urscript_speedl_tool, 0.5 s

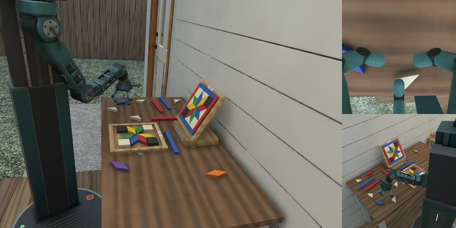R -241 570 1342, 0 100 -1, -27 -1 -96, 46, tips 0 -32 137, 27 15 136, -27 16 137. Base. Camera 1431, 4 42 91, 100 -9 0

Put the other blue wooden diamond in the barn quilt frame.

speedl(in_tool([-0.093, -0.152, 0.023, 0.00, 0.00, -0.20]), a=5)
rq_move(175)
set_thumb([0.000, 0.000, 0.000])
set_index([0.000, 0.000, 0.000])
set_middle([0.000, 0.000, 0.000])
set_base([0.000, 0.000, 0.000])
